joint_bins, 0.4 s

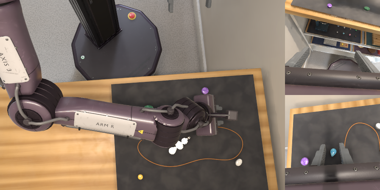R joints 38 27 -56 81 -42 -27 -129, 568 -7 62, 39 47 -79, 77 -63 0, 32. L joints -64 8 11 141 -38 -29 -169, 258 150 108, 55 -40 -73, -53 -85 8, 110. Torso joints 829. Base. Camera 433 -218 840, -9 10 -99, 67 74 2

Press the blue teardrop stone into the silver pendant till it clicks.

125 123 121 112 142 136 116 74 128 128 128 128 128 128 128 255 128 128 128 128
